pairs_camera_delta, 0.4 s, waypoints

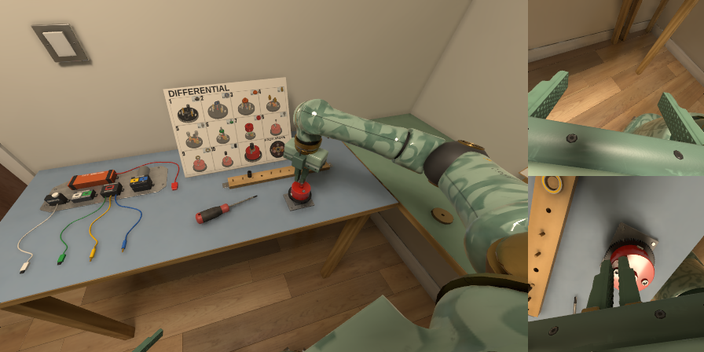R 113 8 620, -1 70 71, 81 42 -41, 8. L -211 413 471, 45 -15 88, 88 27 -40, 110. Base. Camera 1324, 0 -71 -71

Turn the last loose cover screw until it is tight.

R: position x=-5 y=-1 z=+1 rotation rx=+0.5 ry=-34.6 rz=-34.8 grip=+5 | L: position x=+0 y=+0 z=+0 | base forward=+0 left=+0 turn_left=+0.0
